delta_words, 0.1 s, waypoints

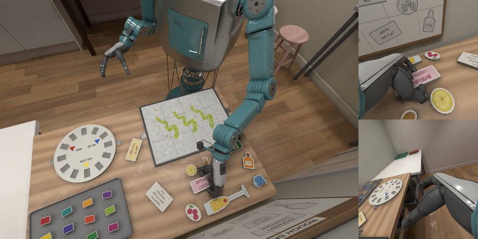R -282 558 526, 9 56 -82, -100 7 -6, 96, tips 15 -12 123, 21 106 124, 4 106 125. L 109 676 68, -47 86 -19, -38 0 92, 25, tips 17 -19 106, 16 -74 108, 6 -44 71. Base. Camera 676, 2 89 46, 100 -2 0

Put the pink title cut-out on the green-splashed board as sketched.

R left 1 L up 13 tipaway 0 close 14t500495498i501506498m500500496 B500500500
